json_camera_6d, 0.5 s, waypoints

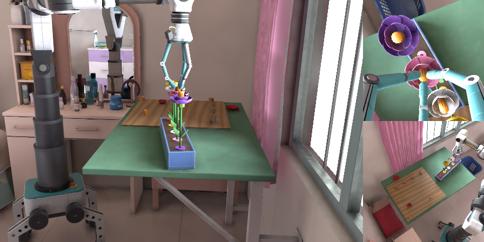R -12 -123 1168, -3 95 31, -59 -27 76, 12, tips 0 -13 200, 11 6 200, -11 6 200. Base. Camera 1253, 2 -96 -28
{"arm": {"position": [-0.012, -0.123, 1.168], "rotation": [-0.806, 0.159, -0.570, -0.591, -0.272, 0.760], "gripper": 0.012, "thumb": [0.000, -0.013, 0.200], "index": [0.011, 0.006, 0.200], "middle": [-0.011, 0.006, 0.200]}, "base": [0.000, 0.000, 0.000]}

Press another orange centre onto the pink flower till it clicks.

{"arm": {"position": [-0.011, -0.125, 1.168], "rotation": [-0.806, 0.160, -0.570, -0.591, -0.272, 0.760], "gripper": 0.012, "thumb": [0.000, -0.013, 0.200], "index": [0.011, 0.006, 0.199], "middle": [-0.011, 0.006, 0.199]}, "base": [0.000, 0.000, 0.000]}
